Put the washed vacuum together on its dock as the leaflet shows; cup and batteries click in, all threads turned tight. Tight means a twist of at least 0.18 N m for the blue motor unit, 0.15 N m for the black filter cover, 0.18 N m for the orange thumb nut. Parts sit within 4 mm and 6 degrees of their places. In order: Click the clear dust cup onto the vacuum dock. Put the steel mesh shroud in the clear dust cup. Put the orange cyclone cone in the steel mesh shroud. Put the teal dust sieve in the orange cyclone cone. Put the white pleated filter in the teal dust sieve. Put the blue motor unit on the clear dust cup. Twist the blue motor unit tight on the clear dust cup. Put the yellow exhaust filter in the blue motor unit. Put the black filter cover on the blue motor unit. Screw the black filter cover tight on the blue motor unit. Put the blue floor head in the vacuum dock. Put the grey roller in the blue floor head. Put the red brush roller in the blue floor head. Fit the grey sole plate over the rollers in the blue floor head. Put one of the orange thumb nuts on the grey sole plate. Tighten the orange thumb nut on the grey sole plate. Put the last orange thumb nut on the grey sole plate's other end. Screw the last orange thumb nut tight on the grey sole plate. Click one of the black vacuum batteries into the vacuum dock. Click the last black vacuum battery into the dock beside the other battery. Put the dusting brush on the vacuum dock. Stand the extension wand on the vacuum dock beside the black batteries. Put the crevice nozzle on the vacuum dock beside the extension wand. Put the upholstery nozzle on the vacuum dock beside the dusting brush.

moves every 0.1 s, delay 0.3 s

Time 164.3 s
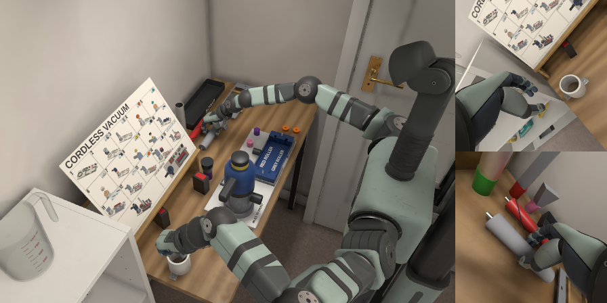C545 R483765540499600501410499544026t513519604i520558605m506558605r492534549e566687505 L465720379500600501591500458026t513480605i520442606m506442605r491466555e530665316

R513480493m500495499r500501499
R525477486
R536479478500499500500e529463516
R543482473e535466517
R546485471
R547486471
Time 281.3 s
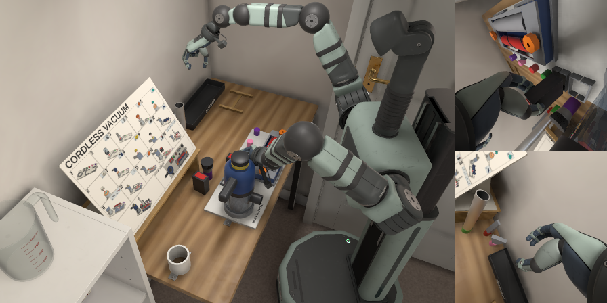C545 R472691549500600501400500499040t512513604i520566605m505565605r492534555e567637528 L508746484417551521461471413026t513479604i520440605m505442605r491463547e544655412

hold
hold
hold
L501499499
L502500499
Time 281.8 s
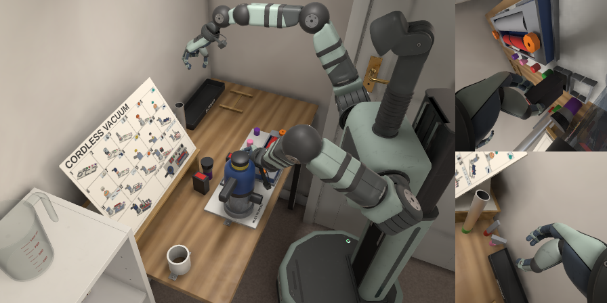C545 R472691549500600501400500499040t512513604i520566605m505565605r492534555e567637528 L508746484417551523460474412026t513479604i520440605m505442605r491463547e543656410

hold
hold
hold
hold
L500500499501501500500
L500502499
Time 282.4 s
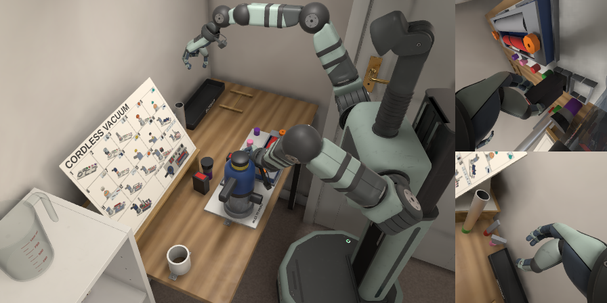C545 R472691549500600501400500499040t512513604i520566605m505565605r492534555e567637528 L508746484417551523460474412026t513479604i520440605m505442605r491463547e543656410

L501505499
L502508500
L502509500
L501506499
hold
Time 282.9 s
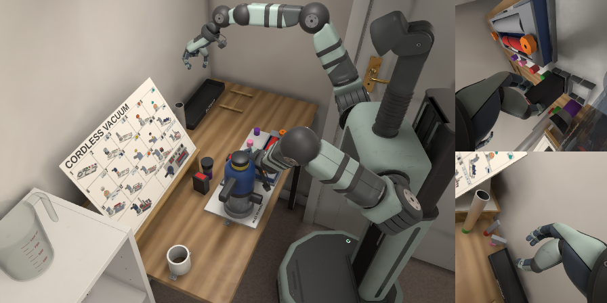C545 R472691549500600501400500499040t512513604i520566605m505565605r492534555e567637528 L508748484417551524459475412026t513479604i520440605m505442605r491463547e542657410

hold
Lt503482495m499510496
Lt504478493i499512496m499512495
L500505499t505467486i498518494m499517492e495508497
L500510498t505466485i498519494m500517492e491514495
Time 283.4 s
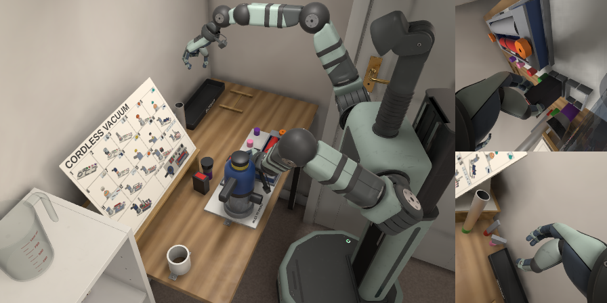C545 R472691549500600501400500499040t512513604i520566605m505565605r492534555e567637528 L508751484417551524459475412026t512480604i519440605m505442605r491463547e541659411

L500513498t505465484m500517492e490516495
L500514497e491517496
L500512497e494512498
L500511497
hold
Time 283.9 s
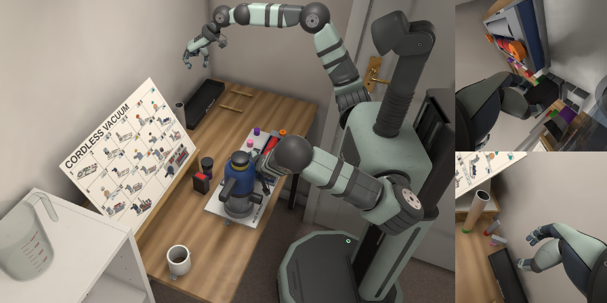C545 R473691549500600501400500499040t512513604i520566605m505565605r492534555e566637528 L508753484417550524459476412025t511480604i519441605m505443604r491463547e539663409

hold
L500503498t507465485i500516495m500515494
L501496499t506468487i500514496m500513495
L501496500t505470489i500513496m500513495
Lt503472491i499513497m499512496
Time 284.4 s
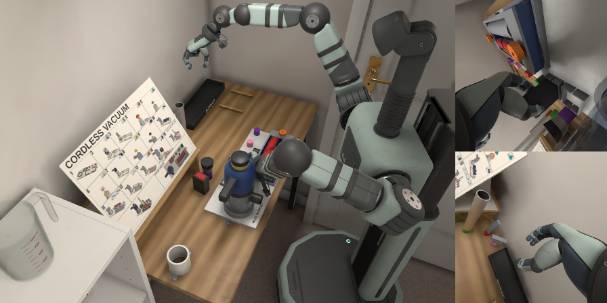C545 R473691549500600501400500499040t512513604i520566605m505565605r492534555e566638528 L508753484417549525460476412025t510481604i518442604m505444604r491463547e537665408

Lt502474491i499512497
Lt502475492m499511496
Lt501481495i499509498m500509497
Lt500493499i500503499m500503499
Lt500500499i500499500m500499500
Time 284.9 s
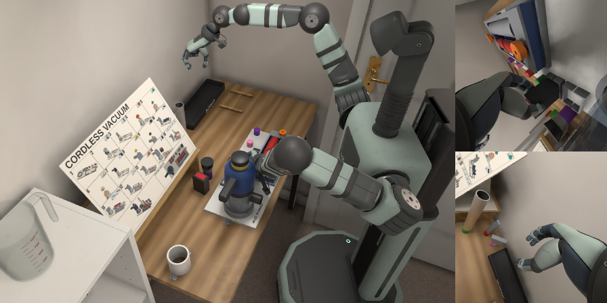C545 R472691549500600501400500499040t512513604i520566605m505565605r492534555e566637528 L508753484417551524459475412025t512480604i519441605m505443605r491463547e539663408

Lt500500499
Lt500500499i500499500m500499500
Lt499500500i500499500m500499500
Lt500502500i500497500m500497500
Lt500507500i500494500m500494500r500501502
Li500494500m500494500r500502505
Lt500503500i500497500m500495500r500502505
L501498499r500502506
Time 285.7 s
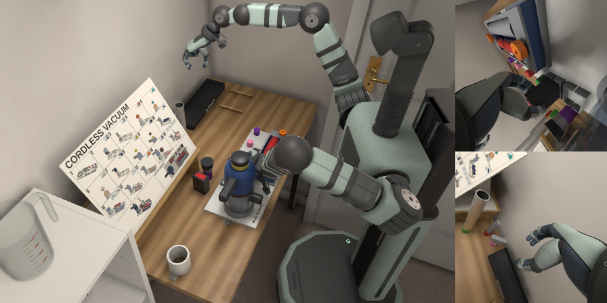C545 R472691549500600501400500499040t512513604i520566605m505565605r492534555e567637528 L508752484417551524459475412031t512484604i519438605m505441605r491463547e539663409

L501490499m500498500r500501504
L500482499
L500478499
L501479499500500499500r500500501
L501487499
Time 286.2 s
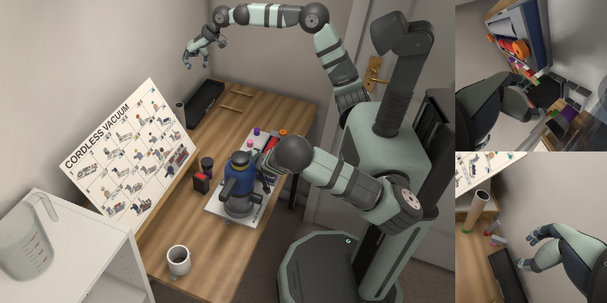C545 R472691549500600501400500499040t512513604i520566605m505565605r492534555e567637528 L508752484417551524459475412042t512488604i520433605m505434605r491466553e539661408

hold
hold
hold
L501499499
R501498495501498500500t501496500i500503500m500504500 L501491499500499499500
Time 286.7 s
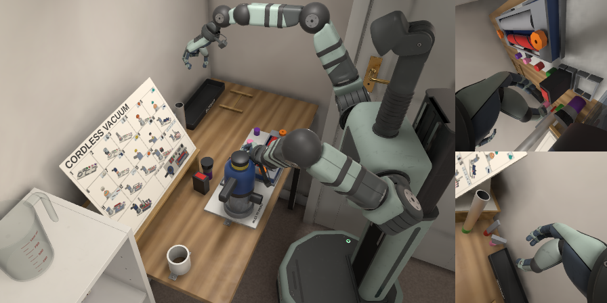C545 R472691549500600501400500499040t512513604i520566605m505565605r492534555e567637528 L508743484418552524459475412042t512488604i520434605m505434605r491466556e542655406

R501498489501495500500t501493500i500507500m500507500 L501478499500497498500
R502498482502491500500t500492500i500508500m500508500 L502465498499494495500e516477492
R503499476503488499500t500494500 L502454496499492493500e522471489
R503501473503485499500 L503448492499490491500e526469486
R502503472503483499500 L504446487499488489500e528471483
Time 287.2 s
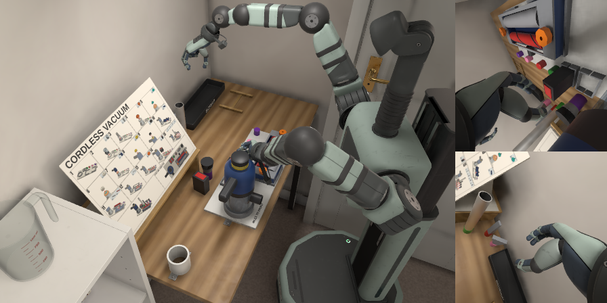C545 R472691547500600502400500495046t513510604i520569605m505569605r492534555e566637527 L508739484418553522460476411042t512488604i520434605m505434605r491466556e545652406

R503504474504483499500 L505448482499487488500e527475480
R503505475504483499500 L507453476499487488500
R503505476504483500500 L508460469500487488500
R503505477503483500500 L508467463501487488500
R504505478503482500500 L507474459501487488500
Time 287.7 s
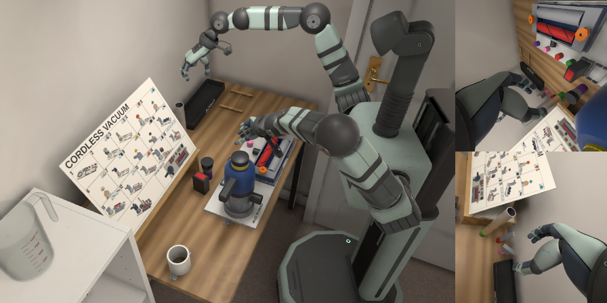C545 R473692534501600508405503468057t513505604i520574605m505574605r492534555e566636524 L510712478426567506474480405042t512488604i520434605m505434605r491466556e559636397

R504506479504482501500 L506481456501487488500
R504507480504483501500 L504488454502487488500
R504508481503483501500 L502494453503487488500
R505509482503483501500 L499501453503486488500
R505510483503483501500 L496509455504486488500e500513467
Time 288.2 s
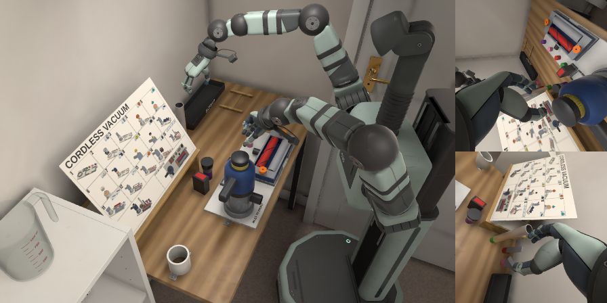C545 R474696522497599515421507439057t513505604i520574605m505574605r492534555e565636522 L514696458444582491495485401042t512488604i519434605m505434605r491466556e571630379

R505509484503483502500 L495517456504487488500e496517468
R505510484503483502500 L495524457504487489500
R505511484503483502500 L495529460505487489500
R505511485503483503500 L495534462506487489500
R506511486503483503500 L494537463506487490500
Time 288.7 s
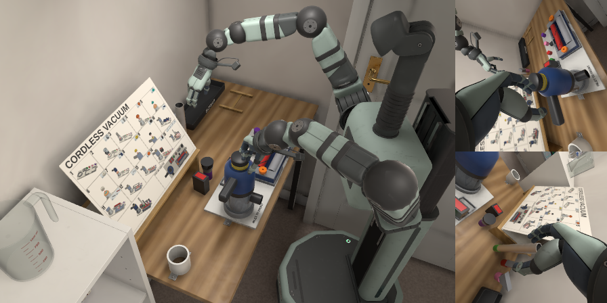C545 R476701513489597519445510417057t513505604i520574605m505574605r492534555e562636520 L514699433468594486517491402042t512488604i519434605m505434605r491466556e573635360

R506511487503483502500 L495540464506488491500
R505512487502482503500 L495540466506489492500
R505513487502482503500 L496539469505490493500
R505513488502483503500 L497534474504492495500
R505513489502483503500 L498526480503494496500
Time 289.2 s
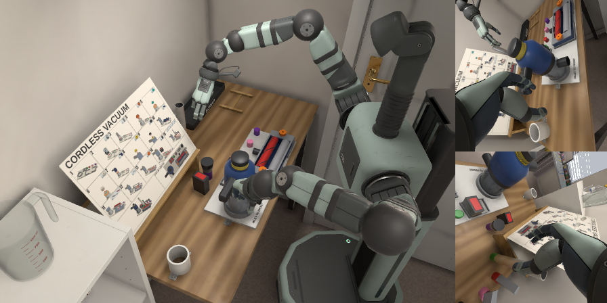C545 R478707506479596520470513405057t513505604i520574605m505574605r492534555e560638517 L511716414488599491537496407042t512488604i519434605m505434605r491466556e571648345

R505513489502483503500 L499516488502497498500
R505513488501483504500 L500506496
R505513488501483504500
R504513489501483504500 L501499501
R504514488500483503500
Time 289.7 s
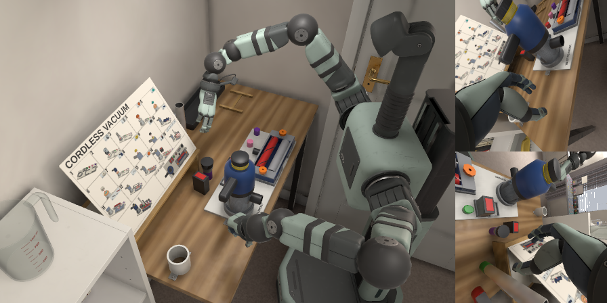C545 R479715498466593514505517402057t513505604i520574605m505574605r492534555e556640515 L509735399500600499551499414042t512488604i519434605m505434605r491466556e570659337

R503515487500483503500
R503515487500483504500
R503515487500483504500
R503516487500483504500
R503517487500482504500
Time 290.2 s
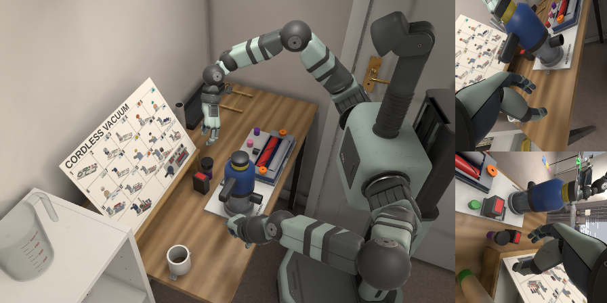C545 R481723491457590503536520409057t513505604i520574605m505574605r492534555e551644512 L509735399500600499551499414042t512488604i519434605m505434605r491466556e570659337

R502517486499483504500
R502518486499483504500
R502519486499483504500
R502520486498484503500
R502520488498486503500
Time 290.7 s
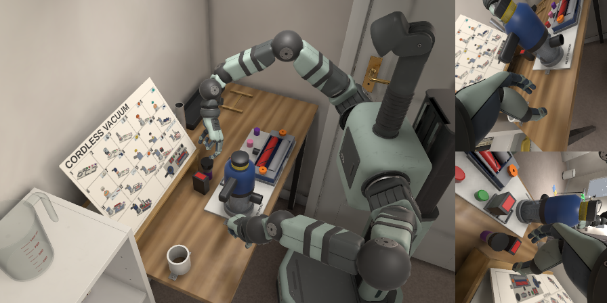C545 R481732482452587488562523425057t513505604i520574605m505574605r492534555e544650508 L509735399500600499551499414042t512488604i519434605m505434605r491466556e570659337

R501517492499489502500
R501511496499494502500
R501505499499498501500
hold
hold
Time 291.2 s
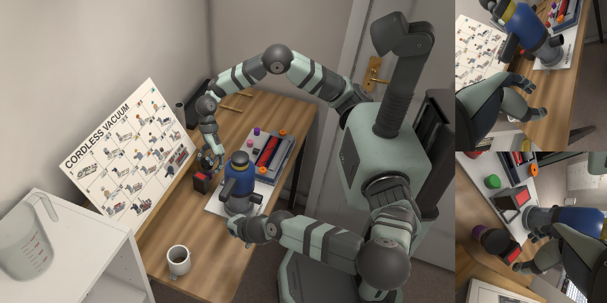C545 R482742475453584473578526443057t513505604i520574605m505574605r492534555e538659505 L509735399500600499551499414042t512488604i519434605m505434605r491466556e570659337

hold
hold
hold
R501499501 L500499502
hold
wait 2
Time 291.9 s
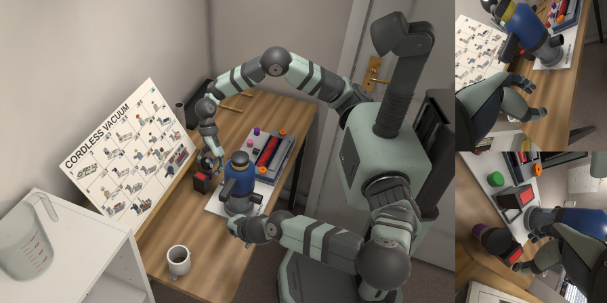C545 R481744475453583471580526445057t513505604i520574605m505574605r492534555e537660504 L509735399500600499551499414042t512488604i519434605m505434605r491466556e570659337

R499505499
R495511497501500501500
R492516495
R491517494501500501500
R492516495
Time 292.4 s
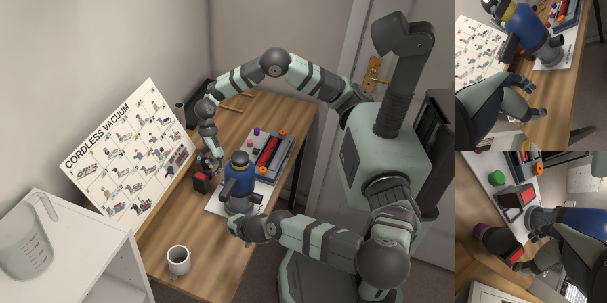C545 R481745474453583471580526445057t513505604i520574605m505574605r492534555e537661504 L509735399500600499551499414042t512488604i519434605m505434605r491466556e570659337

R494513496500501502500
R497507498
hold
hold
Rt500503500i500497500m500498500
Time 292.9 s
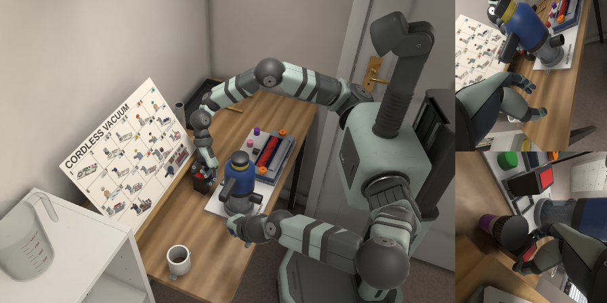C545 R476753472451583472579528445057t513505604i520574605m505574605r492534555e533668503 L509735399500600499551499414042t512488604i519434605m505434605r491466556e570659337

Rt500506500i500494500m500495500
Ri500494500
Rt500505500i500499500m500495500
Rt500499500m500495500
Rt500504500i500497500m500499499
Rt500512499i499493500m500496499r500500498
Rt501521497i499490499m500493498
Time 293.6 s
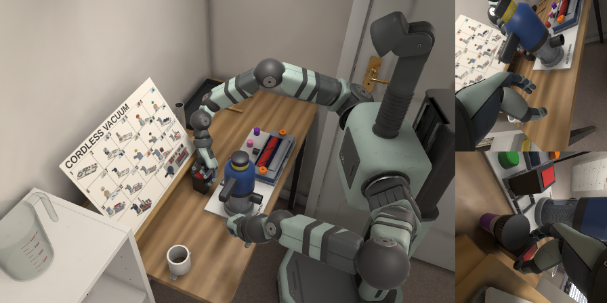C545 R476754471450582473578529445050t513508604i520571605m505570605r492534555e533669502 L509735399500600499551499414042t512488604i519434605m505434605r491466556e570659337

Rt501522497i499490499m500491498r500500497
Rt502521497i499488499m500489498
Rr500500498
Rr500500498
Rt501521497r500500498
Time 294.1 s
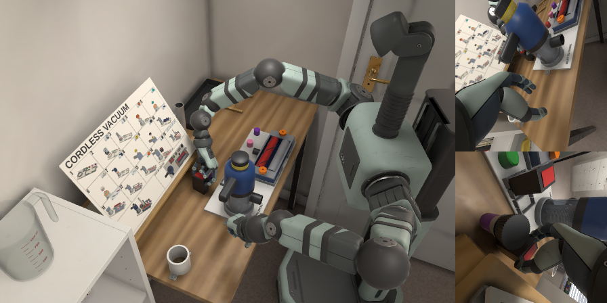C545 R476754471450582472578529445047t512510604i520570605m505569605r492534553e533669502 L509735399500600499551499414042t512488604i519434605m505434605r491466556e570659337

R502497500
R502485500500499500500r500500498
R501470500
R502457500500498500500
R504449501500497500500r500501498
R505446501500496500500
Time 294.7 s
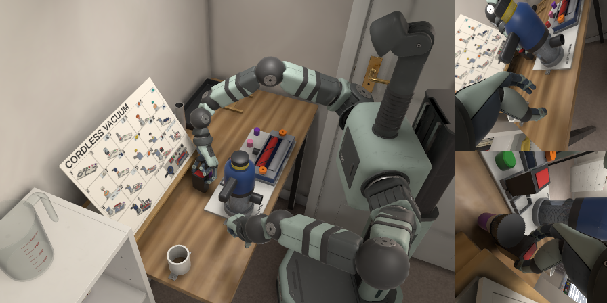C545 R476750471451583472579529446047t513510604i520570605m505568605r492534550e534667502 L509735399500600499551499414042t512488604i519434605m505434605r491466556e570659337

R507447501500496500500e513481514
R512452501500496500500
R517460501500496500500r500501499
R523478502500497500500
R527494504500497500500
